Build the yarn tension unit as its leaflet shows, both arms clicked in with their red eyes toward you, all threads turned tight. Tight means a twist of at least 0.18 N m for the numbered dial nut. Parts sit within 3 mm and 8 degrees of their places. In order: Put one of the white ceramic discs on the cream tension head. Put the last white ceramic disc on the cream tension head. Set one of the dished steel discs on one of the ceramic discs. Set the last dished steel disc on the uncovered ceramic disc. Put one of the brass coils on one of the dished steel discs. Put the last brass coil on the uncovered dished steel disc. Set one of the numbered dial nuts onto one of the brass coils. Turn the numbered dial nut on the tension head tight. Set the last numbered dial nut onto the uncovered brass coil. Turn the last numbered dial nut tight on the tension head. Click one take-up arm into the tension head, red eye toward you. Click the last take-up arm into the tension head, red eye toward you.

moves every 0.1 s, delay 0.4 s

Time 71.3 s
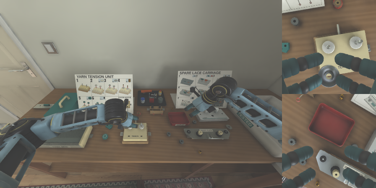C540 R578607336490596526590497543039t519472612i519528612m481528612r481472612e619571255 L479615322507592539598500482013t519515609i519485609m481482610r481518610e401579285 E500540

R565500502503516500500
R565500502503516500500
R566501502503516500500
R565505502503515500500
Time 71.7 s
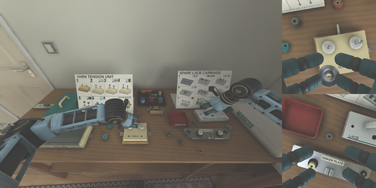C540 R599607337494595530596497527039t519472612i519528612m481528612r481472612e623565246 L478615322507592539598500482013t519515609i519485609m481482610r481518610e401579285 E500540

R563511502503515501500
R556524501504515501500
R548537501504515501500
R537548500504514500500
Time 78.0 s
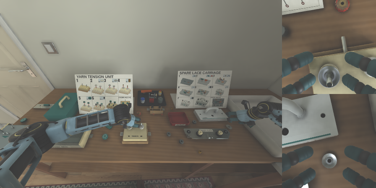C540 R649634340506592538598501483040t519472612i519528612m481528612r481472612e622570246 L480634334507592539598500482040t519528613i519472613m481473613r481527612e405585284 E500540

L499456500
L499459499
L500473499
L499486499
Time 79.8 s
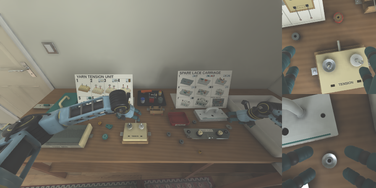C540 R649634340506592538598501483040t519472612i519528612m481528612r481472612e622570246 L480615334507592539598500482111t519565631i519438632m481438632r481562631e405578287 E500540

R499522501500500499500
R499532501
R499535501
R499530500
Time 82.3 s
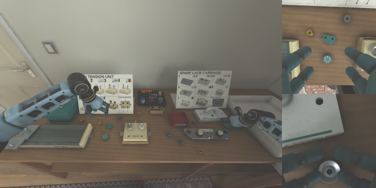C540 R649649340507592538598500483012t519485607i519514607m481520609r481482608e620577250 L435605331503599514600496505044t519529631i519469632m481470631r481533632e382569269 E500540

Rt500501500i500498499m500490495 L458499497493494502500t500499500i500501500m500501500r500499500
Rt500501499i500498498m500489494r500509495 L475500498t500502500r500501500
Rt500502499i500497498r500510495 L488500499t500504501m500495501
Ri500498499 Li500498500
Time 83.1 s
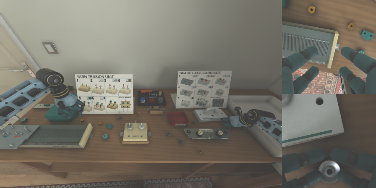C540 R649648340507592538598500483004t519489606i519509604m481520609r481482608e620577250 L407604329500600500598500517035t519526631i519474631m481475631r481526631e377566261 E500540

Rr500506500 L501501499
Rm500492498
Rm500491497r500507499
Rm500490496r500507498 L501501500
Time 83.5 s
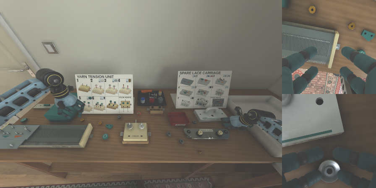C540 R649648340507592538598500483013t519485609i519514608m481519611r481482610e620577251 L408604329500600500598500517036t519526631i519474631m481474631r481526631e377566261 E500540

Rr500508497
Rm500489495
Rm500488494r500509496
R500499500m500487493
R500488500r500510495
R500472500m500486492
R500454499m500487491r500512493
R499442498500498500500m500487491
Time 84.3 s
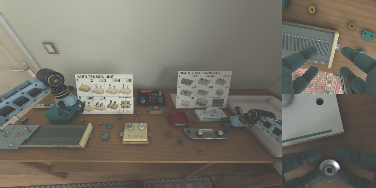C540 R649648340507592538598500483014t519485609i519515609m481519612r481482611e620577251 L408604330500600500598500517036t519526631i519474631m481474631r481526631e377566261 E500540

R499436499499494500500m500486490r500513491
R494436499499490500500m500502501r500499500
R486438498498488500500m500508505r500494503
R471448496498488500500
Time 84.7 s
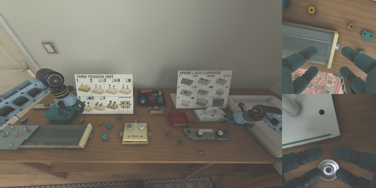C540 R649635340507592538599499483014t519485609i519515609m481510606r481489608e622571247 L408604329500600500598500517036t519526631i519474631m481474631r481526631e377566261 E500540

R455462494498488500500r500496502
R443478493498488501500m500503501
R436490492499487501500
R434497492499487501500
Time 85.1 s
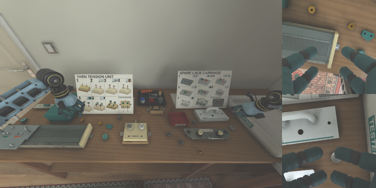C540 R645614340503593537600499495014t519485609i519515609m481512608r481487608e623565245 L408604329500600500598500517036t519526631i519474631m481474631r481526631e377566261 E500540

R433500492499487501500
R432501492498488501500
R432501492499488502500
R432501492499488502500
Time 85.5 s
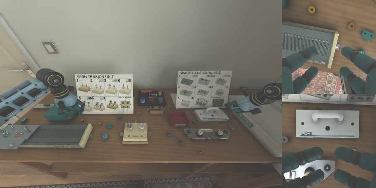C540 R624608338498593536600498509014t519485609i519515609m481515609r481485609e624560241 L408604329500600500598500517036t519526631i519474631m481474631r481526631e377566261 E500540

R432501492499487502500
R433501493500487501500
R433501493500488501500
R433501493500488501500
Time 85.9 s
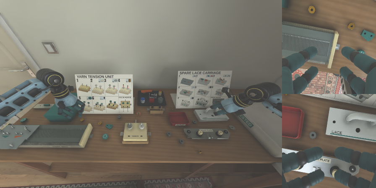C540 R601608335493594534597499523014t519485609i519515609m481515609r481485609e624561242 L408604329500600500598500517036t519526631i519474631m481474631r481526631e377566261 E500540

R434500492500488501500
R434501492500488501500
R434501492500488501500e482521534
R434501492500488502500
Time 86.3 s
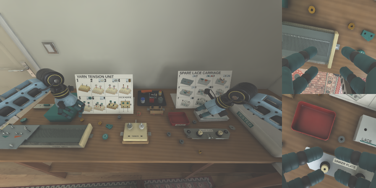C540 R578608333488594533593499537014t519485609i519515609m481515609r481485609e622568249 L408604329500600500598500517036t519526631i519474631m481474631r481526631e377566261 E500540

R434500492501487502500
R434500492501487501500
R434500492501488501500
R434502492501488501500
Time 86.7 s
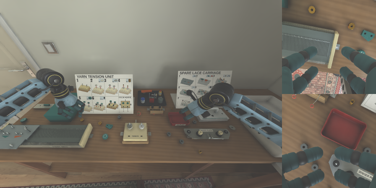C540 R555608330482594530587500550014t519485609i519515609m481515609r481485609e616576260 L408604329500600500598500517036t519526631i519474631m481474631r481526631e377566261 E500540

R434503492502488502500
R436507493502488502500
R439512493502489502500
R447517493502490502500
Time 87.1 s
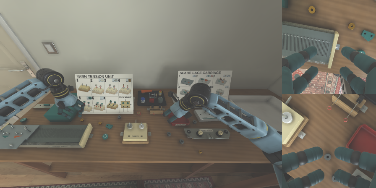C540 R532608328477593528578500562014t519485609i519515609m481515609r481485609e605582273 L408604329500600500598500517036t519526631i519474631m481474631r481526631e377565261 E500540

R458521494501491502500
R472519495501493501500
hold
hold
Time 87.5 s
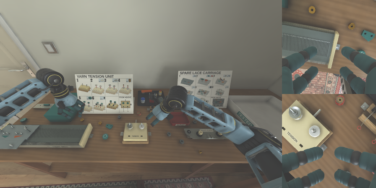C540 R511611326472592527569500572014t519485609i519515609m481515609r481485609e592587282 L408604329500600500598500517036t519526631i519474631m481474631r481526631e377565260 E500540

R501502499
hold
hold
hold
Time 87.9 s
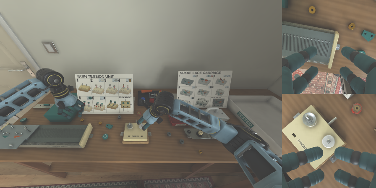C540 R503616325470592525565500576014t519485609i519515609m481515609r481485609e588589284 L408604329500600500598500517036t519526631i519474631m481474631r481526631e377565260 E500540

hold
R502501499
R503502499
hold
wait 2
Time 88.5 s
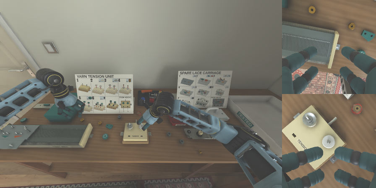C540 R503616325470592526565500576014t519485609i519515609m481515609r481485609e588589284 L408604329500600500598500517036t519526631i519474631m481474631r481526631e377565260 E500540

R503490499500502500500t500497499i500504500m500503500r500496500
R507480499500503500500t500487502i500513503m500512503r500487503
R522475501499506500500t500488503m500512503r500487503
R538477503499509500500t500491503
R553485505498511499500e531490484
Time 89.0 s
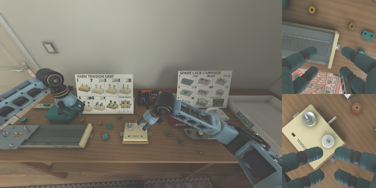C540 R504616325470592525565500576014t519485609i519515609m481515609r481485609e588589283 L408604329500600500598500517036t519526631i519474631m481474631r481526631e377565260 E500540

R561493505498512499500m500502501
R565498505498512499500
R566500506499513499500
R566501506499513498500
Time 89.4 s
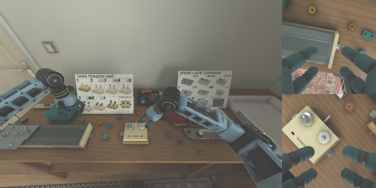C540 R515607326473592527572501570039t519472612i519527612m481527612r481473612e595585281 L408604329500600500598500517036t519526631i519474631m481474631r481526631e378565260 E500540

R566501506499513498500
R565501505499513498500
R565501506499513499500
R565501505499513499500
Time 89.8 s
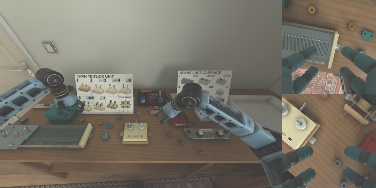C540 R534607328477593529580501560040t519472613i519527612m481528612r481472612e608581270 L408604329500600500598500517036t519526631i519474631m481474631r481526631e377565261 E500540

R565501506499513499500
R564500505500513499500
R564501505500513499500
R564501505500513499500
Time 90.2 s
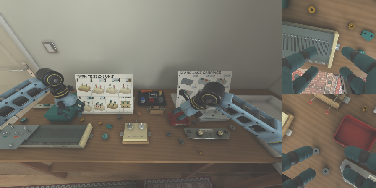C540 R559607331483594531589501545040t519472613i519528612m481528612r481472612e618574258 L408604329500600500598500517036t519526631i519474631m481474631r481526631e377565261 E500540

R565500506501512499500
R565500505501512499500
R565500505501513499500
R564501505501513499500
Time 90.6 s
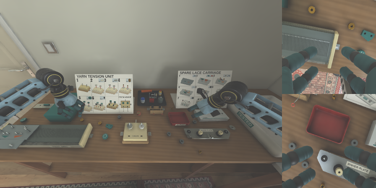C540 R581607333488594533595501531040t519472613i519528612m481528612r481472612e623566248 L408604329500600500598500517036t519526631i519474631m481474631r481526631e377565261 E500540

R564501505501513499500
R564501505501513499500
R563501505501513499500
R563506505502513499500
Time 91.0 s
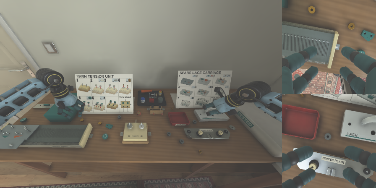C540 R604607336494593535599500516040t519472613i519528612m481528612r481472612e624561242 L408604329500600500598500517036t519526631i519474631m481474631r481526631e377565261 E500540

R560512505502513499500
R554526504502513499500
R546538504502512499500
R536549502502511499500
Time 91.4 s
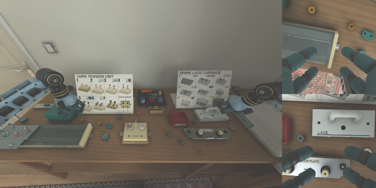C540 R623607338499593536600500503040t519472613i519528612m481528612r481472612e624560241 L408604329500600500598500517036t519526631i519474631m481474631r481526631e377565261 E500540

R526554502502509499500
R517550501
R512541500
R506525499
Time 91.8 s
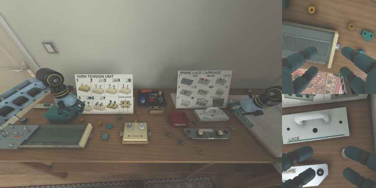C540 R644618340504592538599501487040t519472613i519528612m481528612r481472612e624565244 L408604329500600500598500517036t519526631i519474631m481474631r481526631e377565261 E500540

R502513499
hold
hold
hold
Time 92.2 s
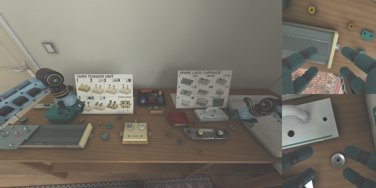C540 R649632340506592539598501482040t519472613i519528612m481528612r481472612e622570247 L408604329500600500598500517036t519526631i519474631m481474631r481526631e377565261 E500540

hold
hold
R498500499
R497500500
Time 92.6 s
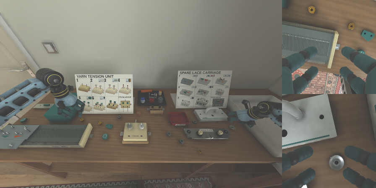C540 R649633340507592539598500482040t519472613i519528612m481528612r481472612e622571247 L408604329500600500598500517036t519526631i519474631m481474631r481526631e377565261 E500540

hold
hold
R499500499
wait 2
R506510497
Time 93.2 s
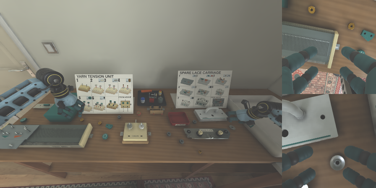C540 R649633340507592539598500482040t519472613i519528612m481528612r481472612e622571247 L408604329500600500598500517036t519526631i519474631m481474631r481526631e377565261 E500540

R512521495
R514532495
R512535496500500500500
R506532497
R502524498
R500514498
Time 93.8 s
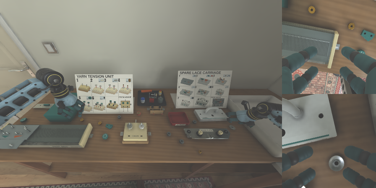C540 R651637340507592539598500482040t519472613i519528612m481528612r481472612e621573248 L408604329500600500598500517036t519526631i519474631m481474631r481526631e377565261 E500540

R500506499
hold
hold
Rt500503497i500497497m500497497r500503497
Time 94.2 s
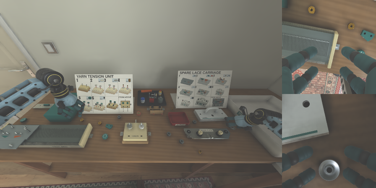C540 R653648339506592539598501482040t519472613i519528612m481528612r481472612e619577250 L408604329500600500598500517036t519526631i519474631m481474631r481526631e377565261 E500540

Rt500509496i500491497m500491497r500509497
R499501499t500509497i500490497m500491497r500510497
R499501499t500509499i500491499m500491499r500510499
Rm500499500r500500499
Rt500501499i500498499m500497498r500503498
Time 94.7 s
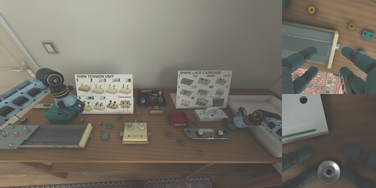C540 R654648339507592539598500482036t519474611i519526611m481526611r481474611e619578251 L408604329500600500598500517036t519526631i519474631m481474631r481526631e377565261 E500540

Rt500500498i500498498m500495496r500504497
Rt500502499i500496498m500493497r500507498
Rt500502499
hold
